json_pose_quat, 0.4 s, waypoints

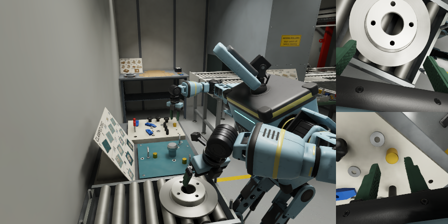R 349 -559 63, 0 0 -100, -75 67 0, 40. L 461 251 169, 9 -45 -89, -98 -20 0, 110. Base. Camera 692 805 622, -20 -92 -34, -98 21 -1
{"right": {"position": [0.349, -0.559, 0.063], "rotation": [0.003, -0.409, 0.913, 0.001], "gripper": 0.040}, "left": {"position": [0.461, 0.251, 0.169], "rotation": [0.149, 0.753, -0.615, 0.180], "gripper": 0.110}, "base": [0.000, 0.000, 0.000]}

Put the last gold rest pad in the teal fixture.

{"right": {"position": [0.349, -0.560, 0.019], "rotation": [-0.001, -0.402, 0.916, -0.001]}}
